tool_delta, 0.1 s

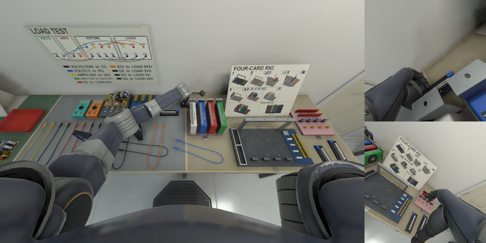R 660 311 130, 0 100 0, 0 0 100, 96, tips 15 -12 123, 24 105 124, 6 106 125, -10 40 66, -21 39 60. L 19 618 548, 0 100 0, -2 0 -100, 22, tips 15 -28 124, 24 -65 126, 7 -65 125, -10 -40 66, -22 -39 59. Base. Head 0 57. Camera 648, 0 84 54, 100 0 0

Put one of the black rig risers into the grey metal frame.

R500500500500500500500t500500500i500500500m500500500r500500500l500500500 L500501505500500500501t500500499i500500500m500500500r500500500l500501499 E499500
